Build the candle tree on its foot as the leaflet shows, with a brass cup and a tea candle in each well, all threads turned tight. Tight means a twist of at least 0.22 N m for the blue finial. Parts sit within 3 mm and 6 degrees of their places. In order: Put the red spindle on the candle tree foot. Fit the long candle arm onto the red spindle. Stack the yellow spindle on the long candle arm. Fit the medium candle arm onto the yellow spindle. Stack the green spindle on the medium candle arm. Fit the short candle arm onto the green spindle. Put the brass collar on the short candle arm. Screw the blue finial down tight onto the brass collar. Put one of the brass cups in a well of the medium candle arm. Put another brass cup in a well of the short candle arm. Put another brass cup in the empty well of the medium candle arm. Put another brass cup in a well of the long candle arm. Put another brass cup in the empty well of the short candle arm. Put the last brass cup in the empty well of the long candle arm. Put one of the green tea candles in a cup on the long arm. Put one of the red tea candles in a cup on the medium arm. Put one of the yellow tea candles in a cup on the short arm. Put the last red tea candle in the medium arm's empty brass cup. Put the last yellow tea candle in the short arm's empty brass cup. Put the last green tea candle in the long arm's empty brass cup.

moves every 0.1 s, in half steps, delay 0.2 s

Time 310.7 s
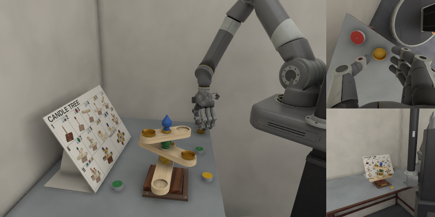C520 R559624529501600496539496408055t500460676i530537678m500538678r470538678e600467511

hold
R500514500
R500528500t500505500i500496501m500496500r500497501
R500530500m500495500r500496501
R501524498t500505500i500495500m500495500r500495500
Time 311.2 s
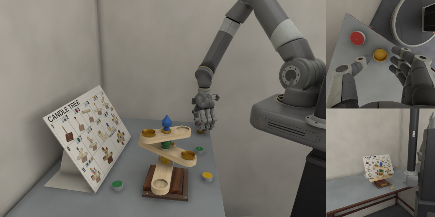C520 R559625529501600496539496408055t500460676i530537678m500538678r470538678e599468512

Rt500505500i500495500m500495500r500494500
R500502500t500505499i500497499m500498499r500497499
Rt500514496i500493498m500493498r500493498
Rt500522493i500488497m500489497r500489497
Rt500515495i500492498m500491498r500492498
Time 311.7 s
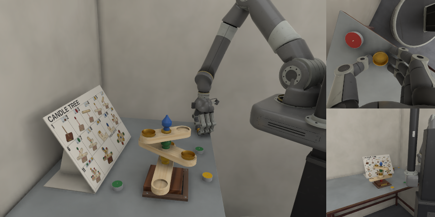C520 R559630529501600497539496408042t500466676i530531678m500532678r470531678e596472514

Rt500507499i500497500m500491499r500497500
Rt500501500i500502501m500491499r500502501
Rt500499501i500504502m500492499r500504502
R500498500t500498501i500504501m500494499r500504501
R500482500r500504501
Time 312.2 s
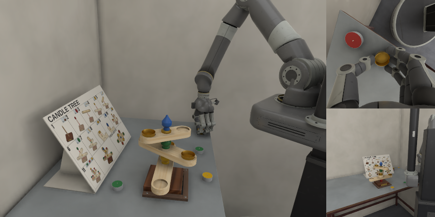C520 R559630529501600496539496408038t500473674i530523676m500534678r470524676e596472514

R499460496t500499500i500503500
R494442477m500496499
R486434456
R479434439r500501500
R475438425t500501500m500498500
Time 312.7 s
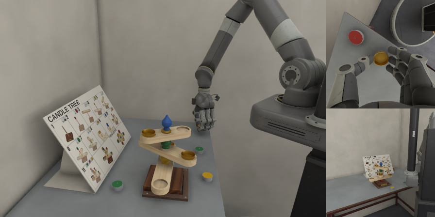C520 R558622527501600497539496408040t500469676i530528677m500532678r470528678e600466509

R475444419r500501500
R473446416
R472446416i500501501
R473448416
R474450415498502499500
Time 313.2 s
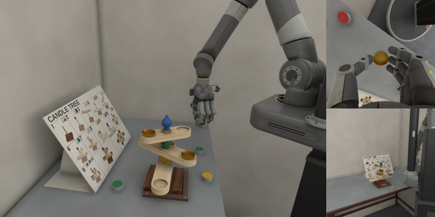C520 R552605507501600497539497408040t500468676i530528677m500531678r470529678e603454492

R472450414
R470450415t500501500
R470452415
R470452415
R468454413
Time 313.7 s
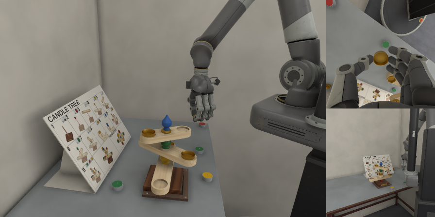C520 R544591483501600497538497408040t500468676i530529678m500531678r470529678e607447475

R468456413498502499500t500501500
R468458413
R467462410
R465466410
R463472409
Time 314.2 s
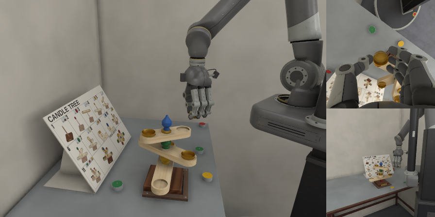C520 R536578459501600497537497407040t500468676i530529678m500531678r470529678e610445464

R463480411
R463494422
R467508437498502499500
R478520462
R492526485497500501500
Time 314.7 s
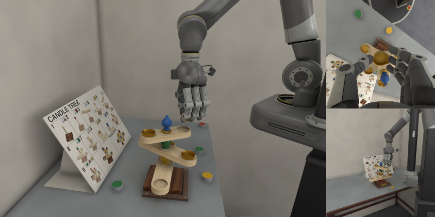C520 R526572434502600497537497407040t500468676i530529678m500531678r470529678e601447463

R499516496
R500504500
hold
hold
hold
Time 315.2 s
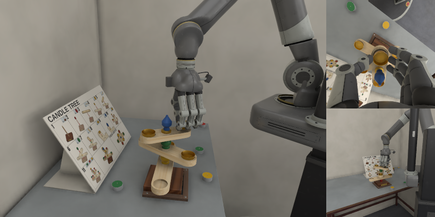C520 R523576429502600496537496407040t500468676i530529678m500531678r470529678e595450465

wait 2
R499506502
R499510502
R499514502
R500512500
R500508500
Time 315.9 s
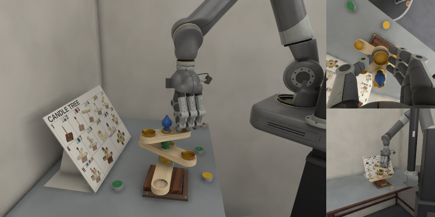C520 R523578429502600496537496407040t500468676i530529678m500531678r470529678e594450465

hold
hold
Rm500499500
Rt500501500
Rt500499500i500501500m500501500r500501500
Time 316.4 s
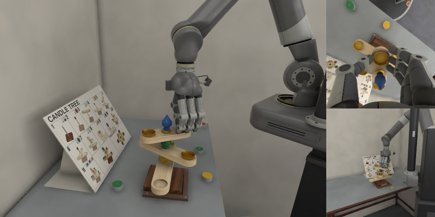C520 R523579429502600496537496407040t500468676i530529678m500531678r470530678e593450466

R500498500t500497500i500503500m500502500r500503500
R500490500t500496500i500504500m500504500r500504500
R500480500t500495500i500505500m500505500r500505500
R502466501t500495500i500505500r500504500
R502454501m500502500r500503500
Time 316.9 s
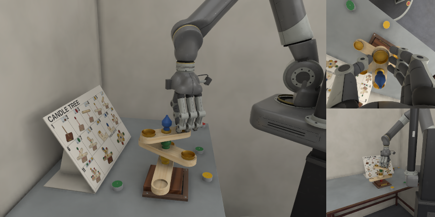C520 R523578429502600496537496407046t500465676i530532678m500534679r470533678e593450465

R504436501
R504426501
R500436500
R496458499
R496480499
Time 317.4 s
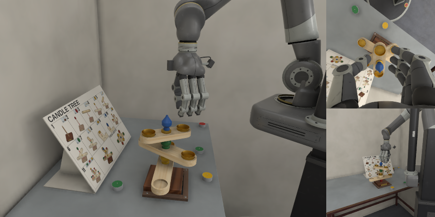C520 R523562429501600496537496407053t500461676i530537678m500537679r470536678e603446462

hold
hold
hold
R499500502 B501500502
B509500510
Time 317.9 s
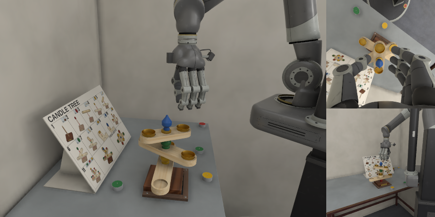C520 R523558429502600496537496407053t500461676i530537678m500537679r470536678e606445460

B523501526
B537502549
R496502499 B548503564
B554504570
B555505571
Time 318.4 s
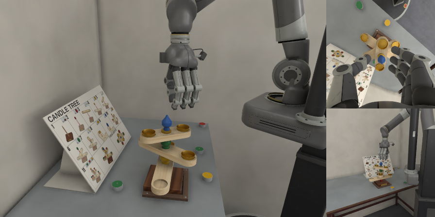C520 R516558429502600496543496410053t500461676i530537678m500537679r470536678e598445465

B550505564
B540504551
B527503534
R504498501 B512503516
B502503509
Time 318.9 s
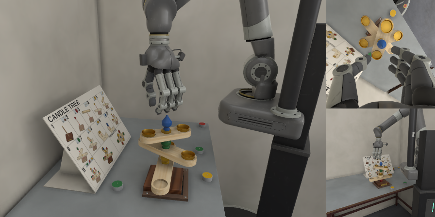C520 R502558420503600496561495421053t500461676i530537678m500537679r470536678e574445473

R502498501 B500503511
B500503512
hold
hold
hold
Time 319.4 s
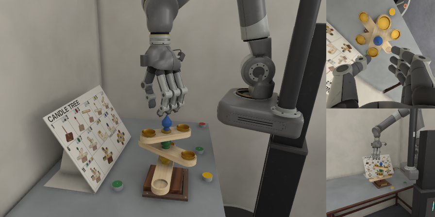C520 R503558415503600497565496424053t500461676i530537678m500537679r470536678e571445472

hold
R492500504500514500500 B500500500
R484498512500530500500
R466496523500544500500
R448494532502558501500t500505499i500495499m500495499r500496500
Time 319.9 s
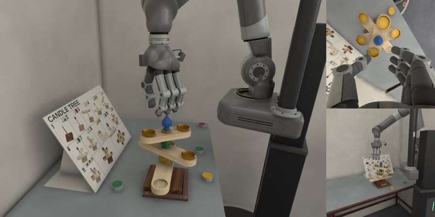C520 R502558416503600496559496419053t500461676i530537678m500537679r470536678e571445472

R433494542502564501500t500506499i500494499m500494499
R423492547502566501500t500506500i500495500m500494500r500495500
R418492550502568501500t500505500i500496500m500495500r500496500
R413492553502568501500t500504500i500496500m500496500r500496500
R410492554502566501500t500504500i500496500m500496500r500496500
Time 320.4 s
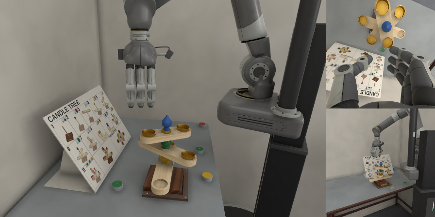C520 R485556427501600497505497400042t500466676i530531678m500531678r470532678e564448474

R409492556501566503500t500504499i500498500m500498500r500499500
R409494556501568503500t500513497i500494499m500493499r500494499
R410494554500568500500t500503500i500498500m500498500r500499500
R408494555502566501500t500511497i500494499m500494499r500494499
R409496556502566501500t500495502i500501501m500502501r500501501
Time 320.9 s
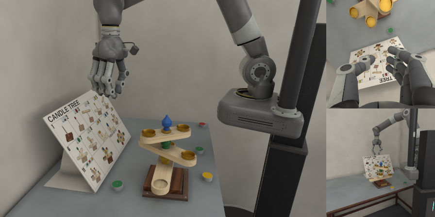C520 R459554442499600498443498418027t500475674i530526678m500525678r470526677e550454476

R412498554502568501500
R414500553500566500500t500493502
R419508550500566500500m500502500
R427514547502566501500i500501500
R441522536502560501500
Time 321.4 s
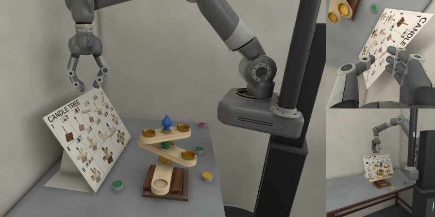C520 R435553457500600499405500470030t500472676i530526678m500526678r470526678e532467476

R456530526499550502500
R474534515499532502500
R489530507501516503500
R497518501
R500504500
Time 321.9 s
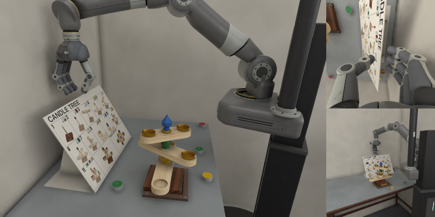C520 R422561465501600500401501515032t500471676i530526678m500527678r470526678e520480475

R499498502500500500500
hold
hold
hold
hold
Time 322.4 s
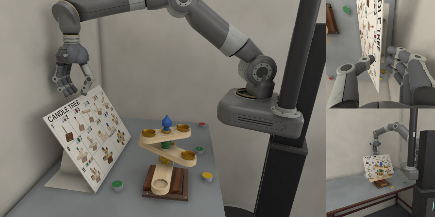C520 R422562465500600500401500517032t500471676i530526678m500527678r470526678e519480475

R503500499
hold
hold
hold
R500514500
R503528499
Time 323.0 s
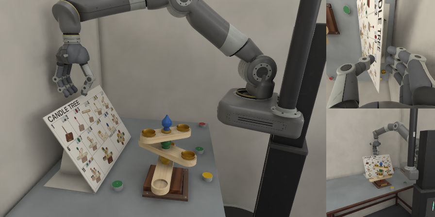C520 R422562465500600500401500517032t500471676i530526678m500527678r470526678e519480475

R505534497
R507530498t500504500i500495500m500495500r500495500
R511524499t500505500i500494500
R511518499t500505500m500495500r500494500
R506510500t500505500i500494500m500495500r500494500
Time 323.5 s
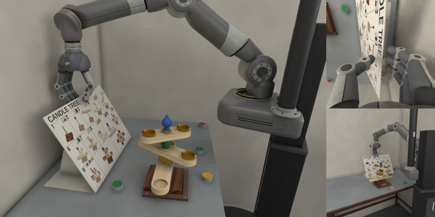C520 R423570464501600500401500517029t500473676i530524678m500525678r470525678e519481476

Rt500505500i500494500m500495500r500494500
Rt500505500i500494500m500495500r500494500
Rt500505500i500494500m500495500r500494500
Rt500505500i500494500m500495500r500494500
Rt500505500i500494500m500495500r500494500
